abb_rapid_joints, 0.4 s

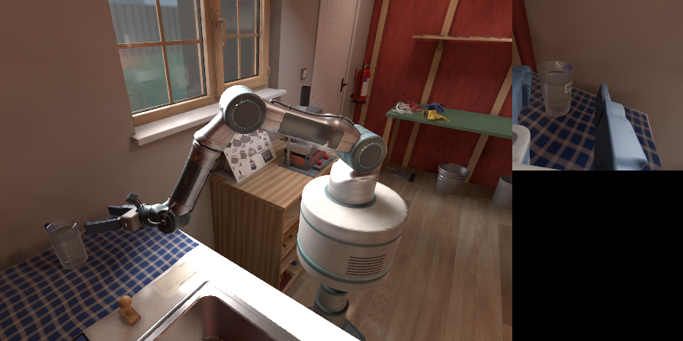R joints -101 62 89 -138 58 -13, 20 807 268, 41 90 -16, 90 -43 -9, 90. Torso joints 342. Base. Camera -743 400 822, 87 -8 -48, -8 -100 1
MoveAbsJ [-100.9,62.4,89.1,-137.7,58.4,-13.4], vmax, fine, tool0;
g_MoveTo 89.9;
Set_torso [342.2];
Set_base [0.0,0.0,0.0];

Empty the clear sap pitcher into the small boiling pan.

MoveAbsJ [-103.5,64.5,88.5,-143.6,57.3,-16.0], vmax, fine, tool0;
